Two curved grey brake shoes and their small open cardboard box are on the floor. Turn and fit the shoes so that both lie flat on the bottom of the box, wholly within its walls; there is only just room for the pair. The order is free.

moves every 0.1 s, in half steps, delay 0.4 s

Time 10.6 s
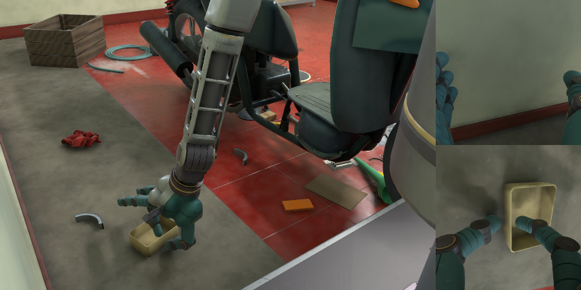C530 R459703456470594517428466561027t500471732i537664706m500526735r463664706e516514444 L531618241407519469468497595202t500620732i537383734m500383734r463383734e666514227

Rt500506500m500495500
hold
Rt500506500m500495500
Rt500506500m500495500
Rt500506500m500495500
Rt500506500m500495500
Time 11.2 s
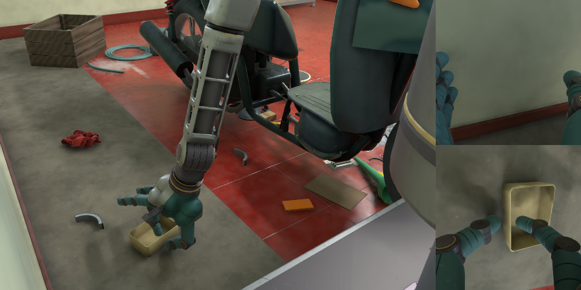C530 R459703456470594517428466561023t500473732i537664706m500524735r463664706e516514445 L531618241407519469468497595202t500620732i537383734m500383734r463383734e666514227

Rt500506500m500495500
Rt500506500m500495500
Rt500506500m500495500
Rt500501500m500499500
Rt500502499i500496503m500496498r500497503
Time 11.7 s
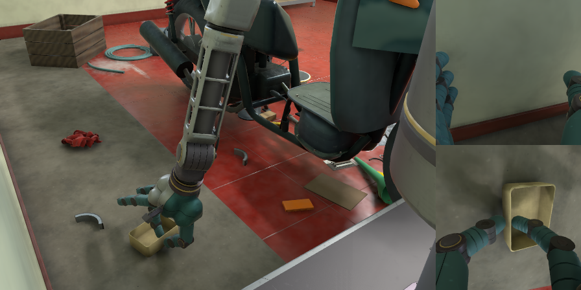C530 R459703456470594517428466561008t500481732i537664706m500517735r463664706e516514445 L531618241407519469468497595202t500620732i537383734m500383734r463383734e666514227

Rt500502498i500493506r500493506
Rt500504498i500492507m500494498r500491508
Ri500494506r500490508
Ri500492506r500492506
hold
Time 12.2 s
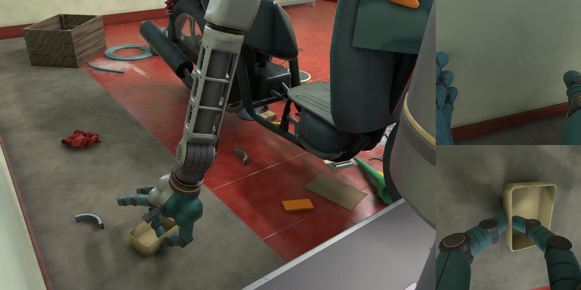C530 R459703456470594517428466561001t500485733i537662708m500514735r463663707e516514445 L531618241407519469468497595202t500620732i537383734m500383734r463383734e666514227

Ri500497502r500496503
R505496494498500499500i500498502
R517496484497500496500
R529496475497500494500
R536496469495500493500
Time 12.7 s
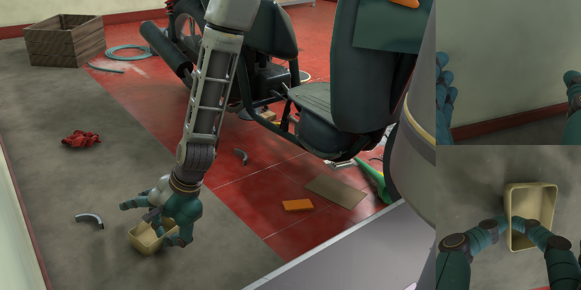C530 R459703456470594517428466561000t500485732i537651717m500513735r463651717e516514445 L531618241407519469468497595202t500620732i537383734m500383734r463383734e666514227

R539496468493500492500
R539496468494500490500i500501499e490488506
R536496469496500491500e491492504
R535498468497500494500e494494503
R527498478497500496500i500499501e495496502
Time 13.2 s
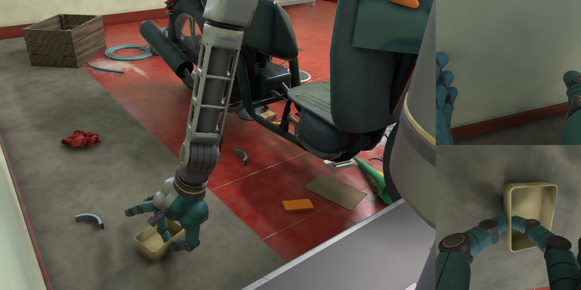C530 R467702449474596513427472562000t500485732i537649719m500513735r463649719e514511447 L531618241407519469468497595202t500620732i537383734m500383734r463383734e666514227

Re496498498
R503496499
Ri500501499
R500496500498500499500
R500496500
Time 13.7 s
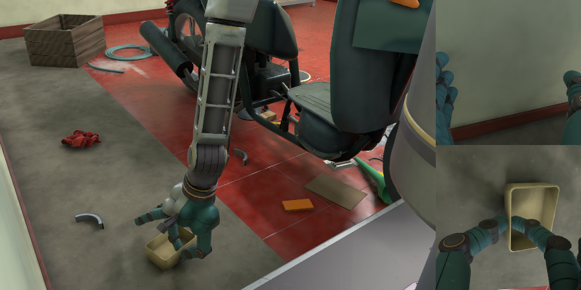C530 R474703443478597511426476562000t500485732i537650718m500513735r463649719e514510448 L531618241407519469468497595202t500620732i537383734m500383734r463383734e666515227

Ri500499500
Rt500502499m500498499
Rt500499500i500500501m500499500
Ri500501500m500501500
Rt500498500m500502500
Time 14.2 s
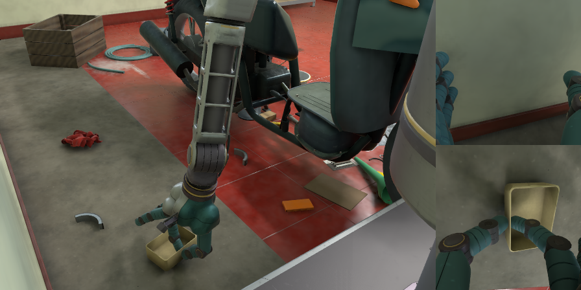C530 R474702443479597510426477563000t500485732i537650718m500513735r463649719e514510448 L531618241407519469468497595202t500620732i537383734m500383734r463383734e666514227

Rt500498500m500503500
Rt500497500m500503500
Rt500492500i500506495m500508500r500506495
Rt500490500i500510492m500509500r500510492
Ri500511491r500512491
Ri500509493r500509493
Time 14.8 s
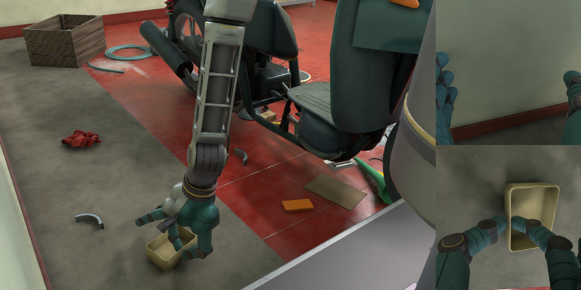C530 R474702443479597510426477563005t500482732i537650719m500516735r463649719e513510448 L531618241407519469468497595202t500620732i537383734m500383734r463383734e666514227

Ri500505495r500505496
Ri500503497r500502498
Ri500502498r500504496
hold
hold
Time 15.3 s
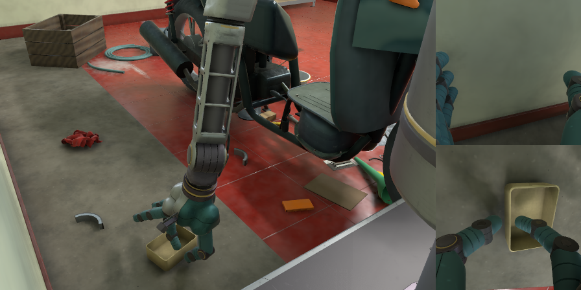C530 R474702443479597510426477563024t500473732i537662708m500525735r463661710e513510448 L531618241407519469468497595202t500620732i537383734m500383734r463383734e666514227

R505472503t500495500m500504500r500505495
R508448506t500490500m500510500
R506444523494500495500t500485500m500515500
R504462536486500488500t500482500m500518500
R496472552483500485500t500481500m500519500
R495474561481500484500t500481499m500518499
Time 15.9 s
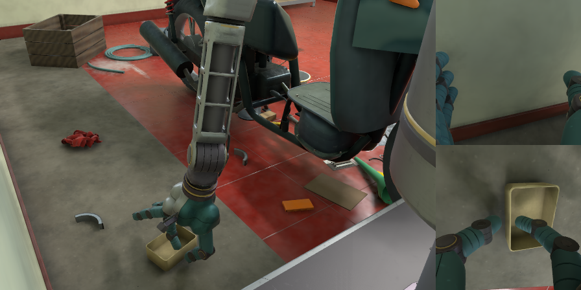C530 R475699443479597511426477563028t500471732i537664706m500527735r463661710e513505453 L531618241407519469468497595202t500620732i537383734m500383734r463383734e666514227

R491476565481500484500t500481499m500518499
R492476563484500483500t500481500m500518500
R491482538490498488500t500485500m500514500
R494488515t500490500m500509500
hold
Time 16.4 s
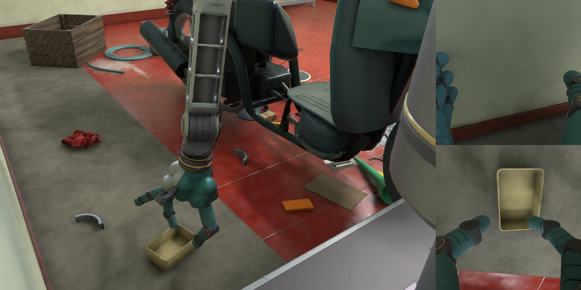C530 R475691454488599499424491565079t500445732i537664706m500553735r463661710e503495455 L531618241407519469468497595202t500620732i537383734m500383734r463383734e666514227

hold
R498518499
R498536499
R502542496500502500500
R500534500
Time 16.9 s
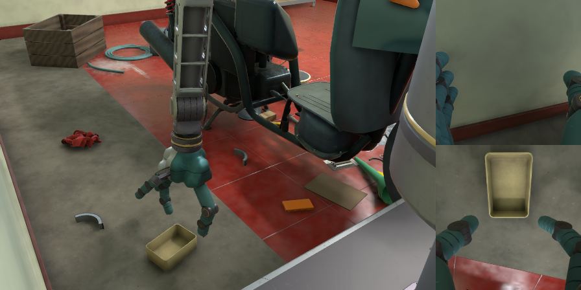C530 R474689461494600493423500564113t500428732i537664706m500569734r463661710e498494452 L531618241407519469468497595202t500620732i537383734m500383734r463383734e666514227

R501528503
R500524500
R500520500
R500518500
R500510500
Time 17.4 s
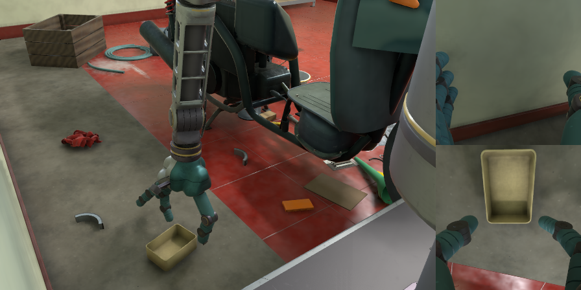C530 R474698461495600492424502565114t500428732i537664706m500570734r463661710e502506442 L531618241407519469468497595202t500620732i537383734m500383734r463383734e666514227

hold
hold
hold
Rt500503500m500497500r500504497
Rt500505500m500495500
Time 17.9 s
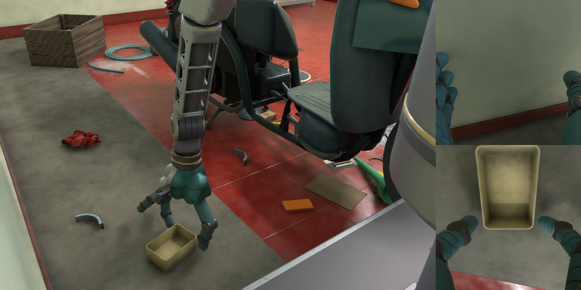C530 R474703461495600492424501565114t500428732i537664706m500570734r463661710e505512438 L531618241407519469468497595202t500620732i537383734m500383734r463383734e666514227

Rm500495500
Rt500505500m500495500
Rt500505500m500495500
Rt500505500m500495500
Rt500505500m500495500
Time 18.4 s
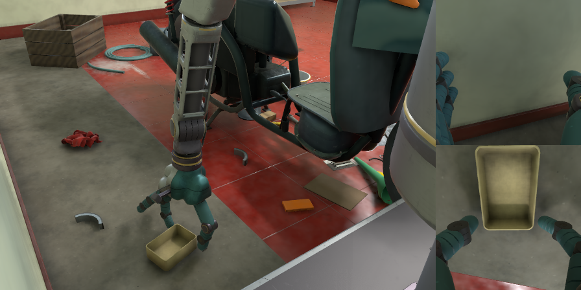C530 R474703461494600493424500565108t500430732i537664706m500567734r463663707e505512438 L531618241407519469468497595202t500620732i537383734m500383734r463383734e666514227

Rt500505500m500495500
Rt500505500m500495500
Rt500505500m500495500
Rt500505500m500495500
Rt500501500m500499500
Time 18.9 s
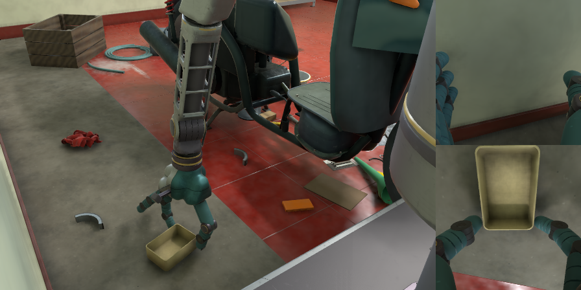C530 R474703461494600493424500565096t500436732i537664706m500561734r463664707e505512438 L531618241407519469468497595202t500620732i537383734m500383734r463383734e666514227

Rt500502500i500496504m500497500r500496504
Ri500491507r500491507
Ri500491508m500496499r500491508
Rt500503499
Ri500493505r500493505
Ri500497502r500498501
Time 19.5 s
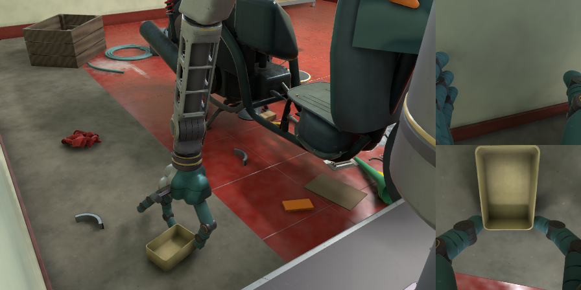C530 R474703461494600493424500565087t500441732i537663708m500556735r463663708e505512438 L531618241407519469468497595202t500620732i537383734m500383734r463383734e666514227

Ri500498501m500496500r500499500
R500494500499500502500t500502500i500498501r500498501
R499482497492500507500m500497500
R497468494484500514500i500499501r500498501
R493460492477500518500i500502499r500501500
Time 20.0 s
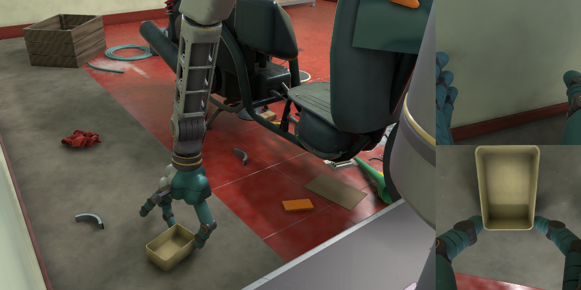C530 R474703461494600493424500565086t500441732i537651717m500556734r463651717e505512438 L531618241407519469468497595202t500620732i537383734m500383734r463383734e666514227

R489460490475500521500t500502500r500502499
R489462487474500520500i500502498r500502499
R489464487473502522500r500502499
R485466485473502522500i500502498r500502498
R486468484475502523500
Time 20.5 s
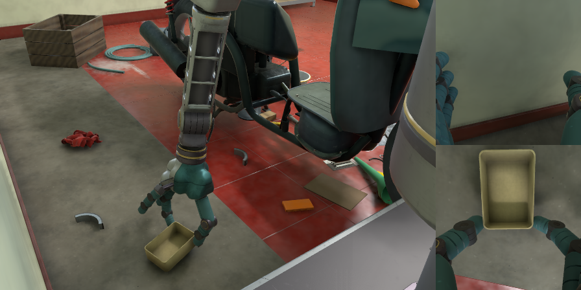C530 R473698459487598485424500565087t500441732i537651717m500556734r463650717e510507449 L531618241407519469468497595202t500620732i537383734m500383734r463383734e666514227

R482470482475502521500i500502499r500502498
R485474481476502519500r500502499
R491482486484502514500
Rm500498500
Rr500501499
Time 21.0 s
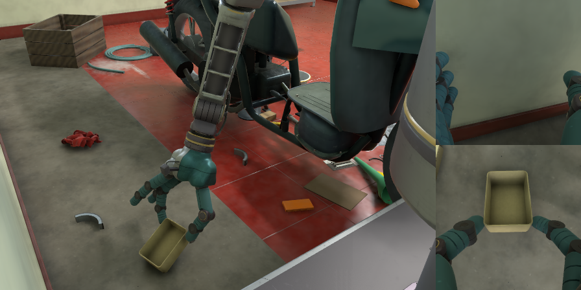C530 R468689454470588464423501564087t500441732i537653715m500556734r463653715e526510456 L531618241407519469468497595202t500620732i537383734m500383734r463383734e666514227

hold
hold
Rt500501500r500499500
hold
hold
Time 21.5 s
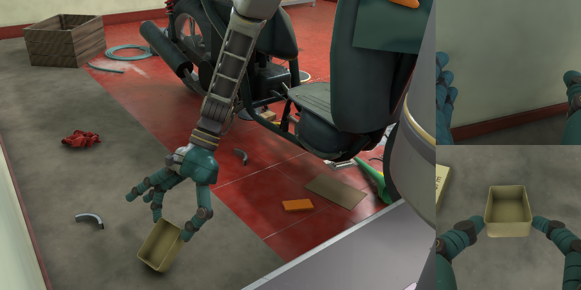C530 R466686452464582456423501564087t500441732i537655715m500556735r463655714e529514453 L531618241407519469468497595202t500620732i537383734m500383734r463383734e666514227

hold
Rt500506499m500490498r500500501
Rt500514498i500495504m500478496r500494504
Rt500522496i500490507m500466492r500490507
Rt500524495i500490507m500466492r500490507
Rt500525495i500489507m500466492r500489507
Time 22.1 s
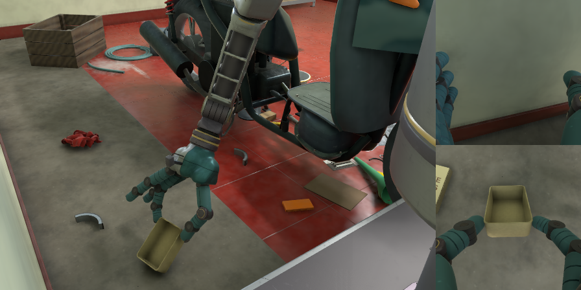C530 R466686452463582456424501565087t500441732i537655715m500556735r463655714e530515453 L531618241407519469468497595202t500620732i537383734m500383734r463383734e666514227

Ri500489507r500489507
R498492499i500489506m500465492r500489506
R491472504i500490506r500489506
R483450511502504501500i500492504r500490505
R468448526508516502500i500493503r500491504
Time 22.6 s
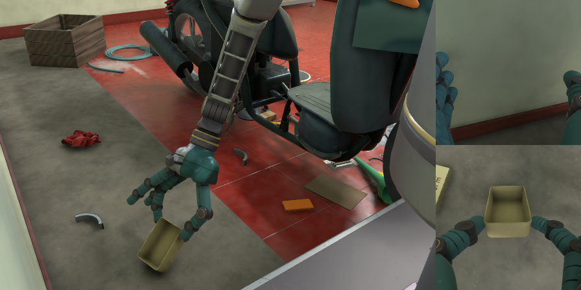C530 R466686452463582456424501565082t500443731i537644722m500553734r463644722e529515453 L531618241407519469468497595202t500620732i537383734m500383734r463383734e666514227

R456458533513526505500
R443470540515532506500i500495502
R435476547516532504500
R431478550516534504500
R431480550517534507500
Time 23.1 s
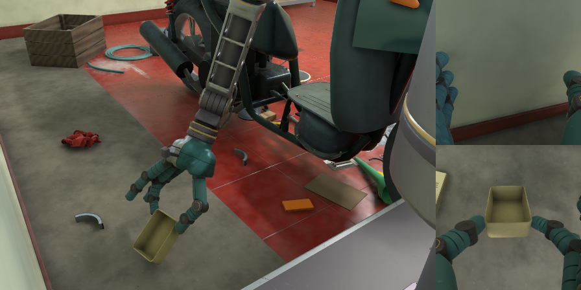C530 R462679455460583461427498569081t500443731i537629730m500553734r463628731e529503464 L531618241407519469468497595202t500620732i537383734m500383734r463383734e666514227

R432484548519534507500
R429486549519534507500
R429488549519534507500
R432492553520534508500
R439496552520534508500e533590416
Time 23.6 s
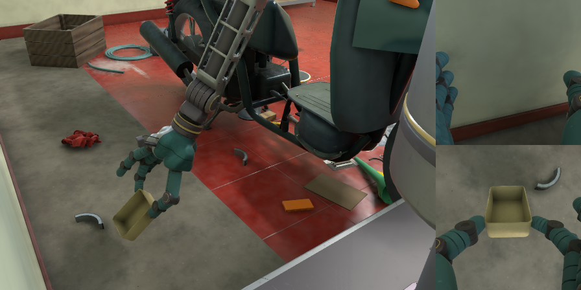C530 R443673468450586490453483587081t500443731i537624732m500553734r463625732e539501470 L531618241407519469468497595202t500620732i537383734m500383734r463383734e666514227

R446498548519534507500e497570424
R443500545520534508500e460548430
R436500541522534509500e428536426
R449496530519526507500e436526437
R476496512511514506500e470518462
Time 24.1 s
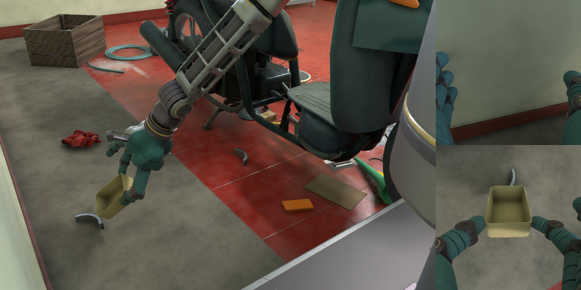C530 R426671481449585515477470593081t500443731i537624732m500553734r463625732e543513460 L531618241407519469468497595202t500620732i537383734m500383734r463383734e666514227

R498496504
hold
R500496496
R501498498
R503498499502500501500
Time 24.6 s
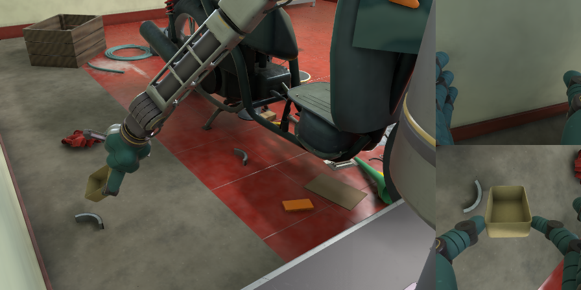C530 R414671492452579537501458591081t500443731i537624732m500553734r463625732e529519448 L531618241407519469468497595202t500620732i537383734m500383734r463383734e666514227

R504498500
hold
hold
R501500498500498500500
R499518497504492497500e467502476
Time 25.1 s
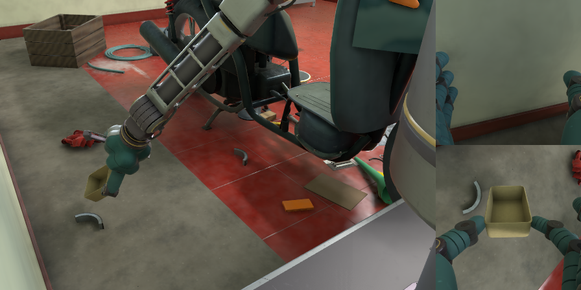C530 R414671491451579538501457590081t500443731i537624732m500553734r463625732e529519447 L531618241407519469468497595202t500620732i537383734m500383734r463383734e666514227

R495536497506488497500e439504452
R495538497506492497500e430508439
R496528498505496498500e437506440
R494512495505494498500e452502454
R489502492507488495500e465500468
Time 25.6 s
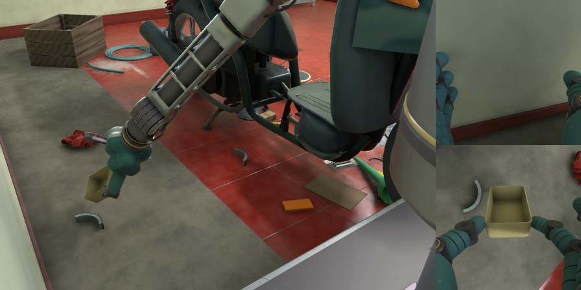C530 R413675490450578537497456590081t500443731i537624732m500553734r463625732e523520442 L531618241407519469468497595202t500620732i537383734m500383734r463383734e666514227

R490496486509484491500e476496481
R489496478509482491500e484494492
R490494477511480492500e490492502
R490494472509478491500e491492509
R492492469510474489500
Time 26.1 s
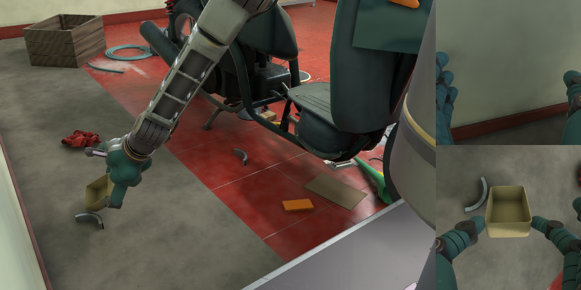C530 R411681489448578536488452587081t500443731i537624732m500553734r463625732e513521433 L531618241407519469468497595202t500620732i537383734m500383734r463383734e666514227

R496490469511472488500
R503492463511468488500
R508490463511468488500
R512490464512468486500
R513492462512468486500
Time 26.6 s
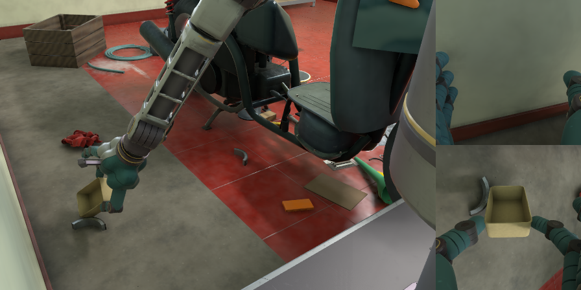C530 R408680482447578533467445576081t500444731i537624732m500553734r463625732e511517436 L531618241407519469468497595202t500620732i537383734m500383734r463383734e666514227

R515492463512466486500
R518494465512466486500
R521492468512466486500
R522494466510466485500
R523492469511468483500
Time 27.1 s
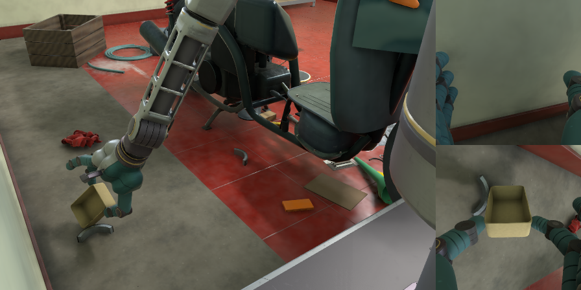C530 R411679471447580528441442555081t500444731i537624732m500553734r463625732e508510444 L531618241407519469468497595202t500620732i537383734m500383734r463383734e666514227

R522494471513468484500
R526494473512468486500
R527496474512466486500e476476503
R528494476512466486500
R527496478512468486500
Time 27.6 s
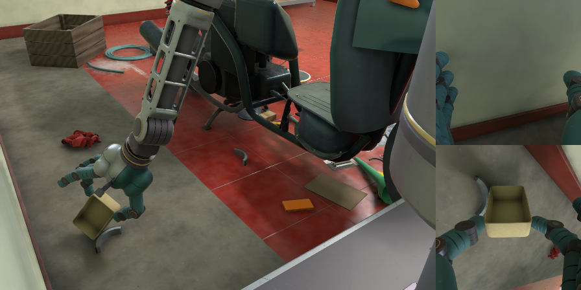C530 R417678462449583521421445526081t500444731i537624732m500553734r463625732e502501448 L531618241407519469468497595202t500620732i537383734m500383734r463383734e666514227

R530496482512468486500
R534496486511468488500
R539496491508474489500
R542496497506482489500
R546496503503492490500
